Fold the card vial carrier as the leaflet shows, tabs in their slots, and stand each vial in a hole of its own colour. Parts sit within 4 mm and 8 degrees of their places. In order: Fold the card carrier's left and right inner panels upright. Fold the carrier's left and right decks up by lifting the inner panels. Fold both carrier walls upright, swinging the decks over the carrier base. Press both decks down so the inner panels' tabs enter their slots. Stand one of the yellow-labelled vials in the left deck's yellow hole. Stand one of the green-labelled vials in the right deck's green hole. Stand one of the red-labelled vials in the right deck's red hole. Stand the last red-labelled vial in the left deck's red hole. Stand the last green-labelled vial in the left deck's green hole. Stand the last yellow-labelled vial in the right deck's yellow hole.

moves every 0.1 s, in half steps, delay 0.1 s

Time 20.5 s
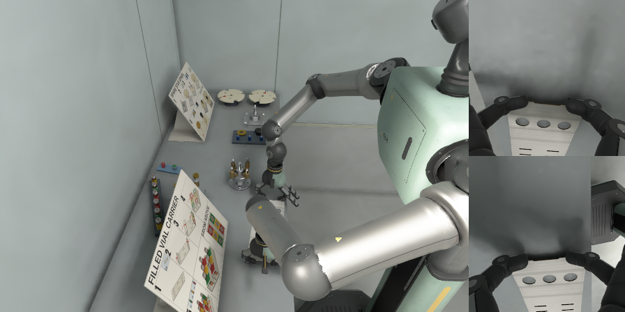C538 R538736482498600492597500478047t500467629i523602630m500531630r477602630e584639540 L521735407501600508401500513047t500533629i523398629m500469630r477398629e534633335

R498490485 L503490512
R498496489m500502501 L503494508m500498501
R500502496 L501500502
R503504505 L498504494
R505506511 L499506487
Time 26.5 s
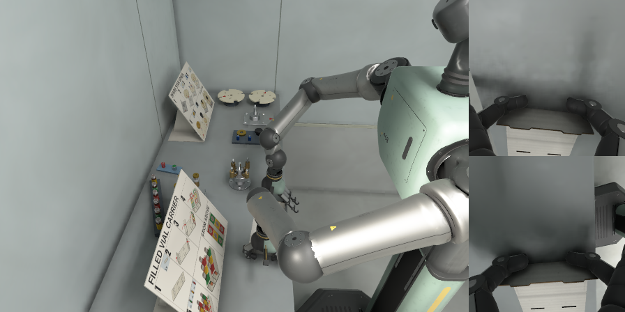C538 R537738476499600497597500477047t500467629i523602630m500531630r477602630e577640535 L523737412501600503401500512047t500533629i523398629m500469631r477398629e534635345

Lm500499500
hold
R501500497502502499500 L502500503
R501502497m500501502 L504500510500502500500
R500502496 L502500511
R500502493 L503498508
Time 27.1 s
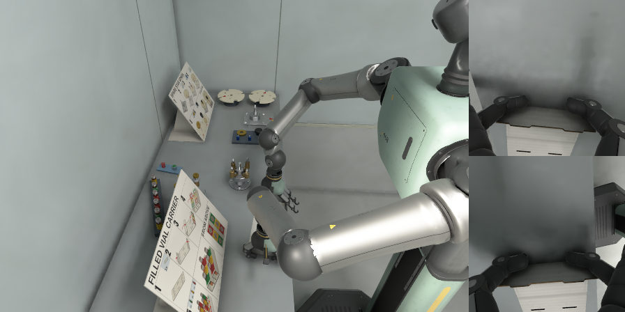C538 R537738476500600498597500477047t500467629i523602630m500531630r477602630e576640535 L523737413500600502401500513047t500533629i523398629m500468630r477398629e534635346

R501500490 L503498505
R500500488499500503500t500499500 L502498503
R499498491495500503500m500502502 L501496502504500500500
R501494494492500503500 L503492501509500499500
R501492494490502504500m500502502 L503490501512500500500
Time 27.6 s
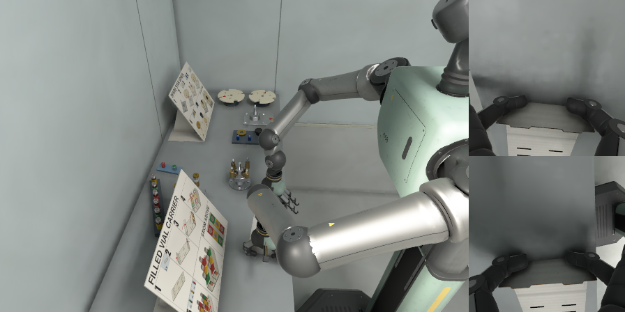C538 R537738475499600496597500477047t500467629i523602630m500531630r477602630e576641535 L523737415501600503401500513048t500533629i523398629m500468630r477398629e534635347

R501490494489502505500 L503490501512498500500
R500488493490500504500 L505488504511498498500
R500488488492500503500 L505488508509500499500
R499486487 L504488510504500500500m500500501
R497484483500500500500 L503486512500498500500
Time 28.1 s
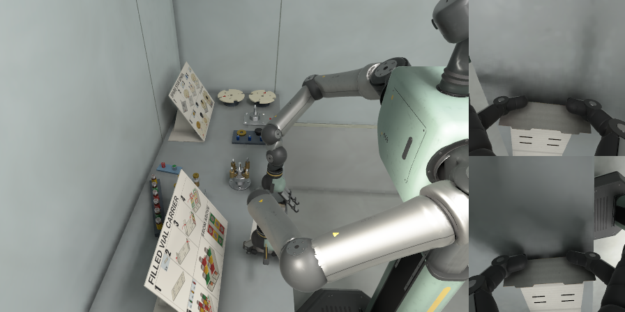C538 R537736475497599488597500477049t500466629i523602630m500532632r477602630e581639538 L523735415501599512401500513047t500533629i523398629m500468630r477398629e534635340

R496484479503502501500m500501500 L503484517497498499500
R494484475503502501500 L506484520497498499500
R495484473504502500500m500501500 L507486522497498502500
R495486473m500500501 L505488523497498502500e492490533
R495490470m500500501 L505492523m500498502
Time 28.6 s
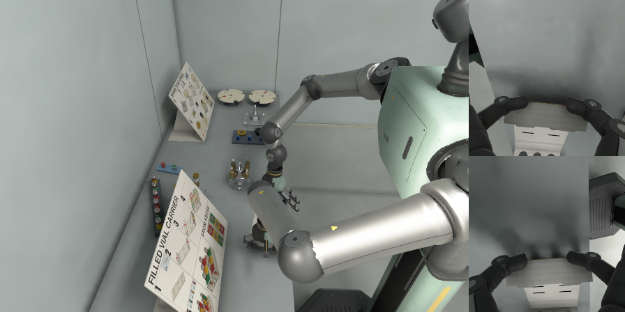C538 R536732472498600491597500478049t500466629i523602630m500532630r477602630e577638536 L524730419502600510401500514046t500533629i523398629m500469629r477398629e533632344

R495494470 L506494525m500498503
R495496470e473500479 L507498526m500498503
R495498473e473498479 L506500525
R497500481503500501500e479498485 L504502514498502501500
R501500490501498502500e486492492
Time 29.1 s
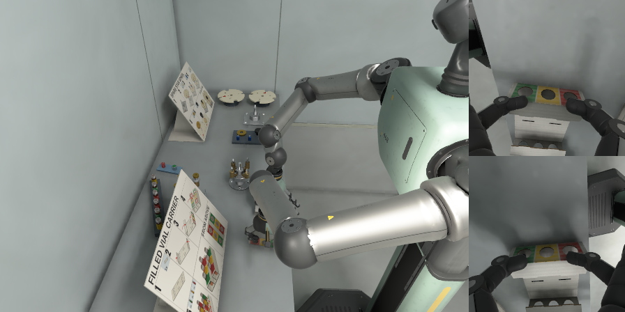C538 R535730465498600491597500477048t500466628i523602630m500532630r477602630e571639532 L525728425502600509401500513048t500533629i523398629m500468630r477398629e532631351

R502496499500498500500 L501500494
R504492507 L500496488
R505492516 L499496479
R507494522 L497496473
R508500524 L497500469
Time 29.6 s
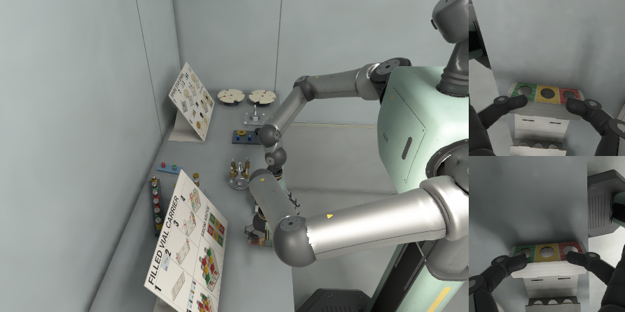C538 R535729466498600491598500478048t500466628i523602630m500532631r477602630e572636534 L524728424501600509401500514048t500533629i523398629m500468632r477398629e532631349

R508504528 L496504467
R508510528 L497512469m500500499
R506516525 L497518473m500501498
R505520518 L499520479
R505518511m500500499 L498518485
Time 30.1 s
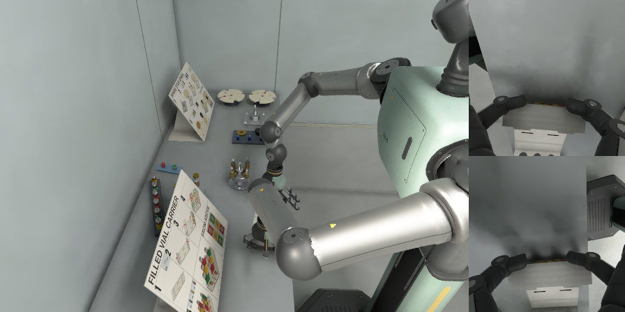C538 R537732473498600491598500478049t500466628i523602630m500532631r477602630e576635537 L523730417501600509401500514048t500533629i523398629m500468631r477398629e533631343

R504510502 L500510493
hold
R502498499
hold
R502500496 L502500499500502500500
R501510487 L503510508
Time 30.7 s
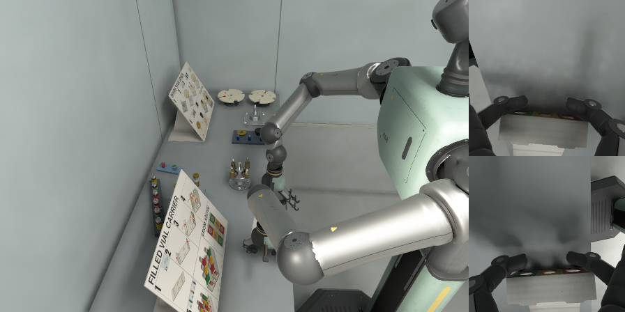C538 R537734475498600491598500478048t500466628i523602630m500532630r477602630e577636538 L523733415501600508401500514047t500533629i523398629m500468630r477398629e533633342

R502518480 L506520517501502502500
R499516477 L507518522
R497510476 L506510520500502500500
R497506473 L508504521
R497502473m500500501 L508502521
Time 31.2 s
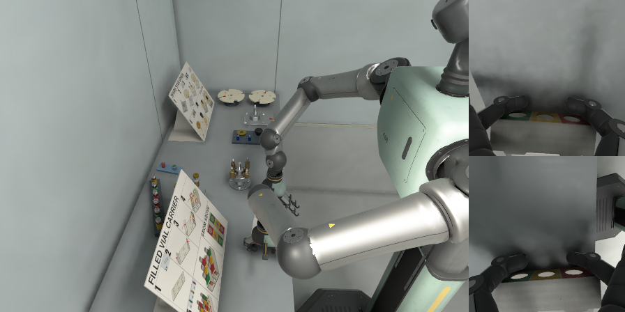C538 R537738471498600491598500478048t500466628i523602630m500532630r477602630e575639535 L524737420501600508401500516047t500533629i523398629m500468630r477398629e534635347

R498500478 L507500519
R498500482t500500501 L504498514
R498500485 L503498512m500500501
R497500488t500501501m500501502 L504498510
R498500489 Lt500501500
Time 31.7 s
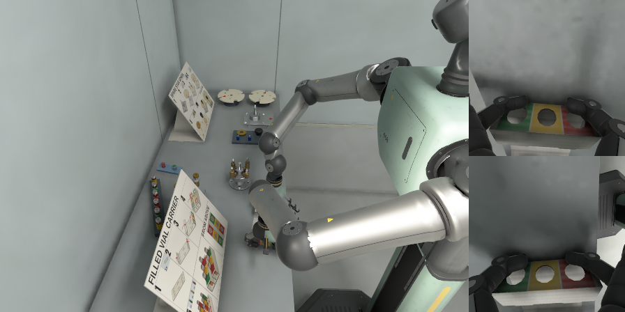C538 R536738466498600492598500478047t500466629i523602630m500531630r477602630e572641531 L525737424501600508401500516047t500533629i523398629m500468630r477398629e534636352

Rm500501502
R500496488 L503496508
R500492488 L503490508
R498486485 L504482510m500499501
R498478482 L506478513
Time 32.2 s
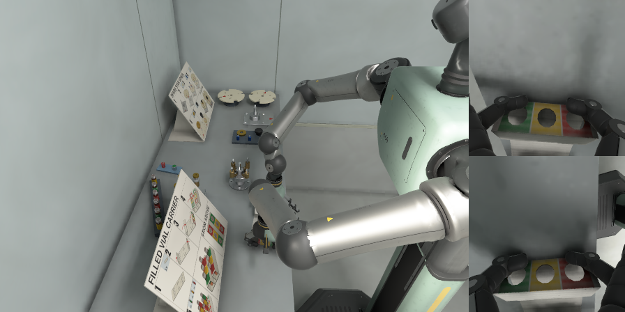C538 R536738466499600492598500478047t500467629i523602630m500531631r477602630e572641531 L525737424502600508401500517047t500533629i523398629m500468631r477398629e534635352

R498474478m500502501 L506476517
R497476473 L507478522
R495484470t500500499 L509482525
R495488470 L507486526
R499494479
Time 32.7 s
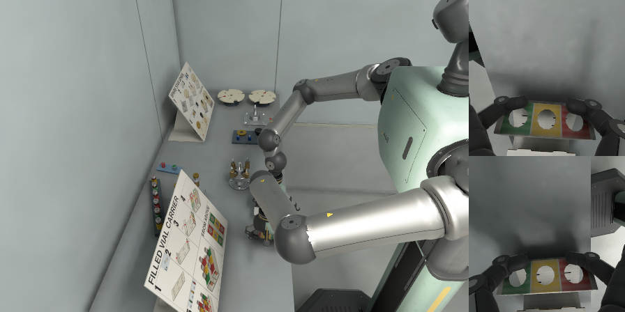C538 R535732462498600491598500478047t500467629i523602630m500531630r477602630e569640530 L526731428501600508401500517047t500534629i523398629m500469630r477398629e533633355

R501498494m500502502 L500496500
R504498507501500502500 L500496488m500499501
R506496517 L498494478
R509492525 L498492471
R508490528 L496490467
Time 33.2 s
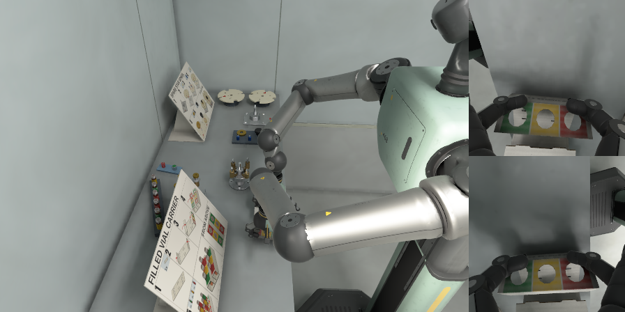C538 R535731462498600491598500478049t500467628i523602630m500533632r477602630e569639530 L525730428501600508401500516049t500534629i523398629m500468631r477398629e533632354

R508486524m500499499 L496486472m500500499
R506482517 L498484478m500501499
R504488510 L499490487
Rm500499499 L501496494
R502498499
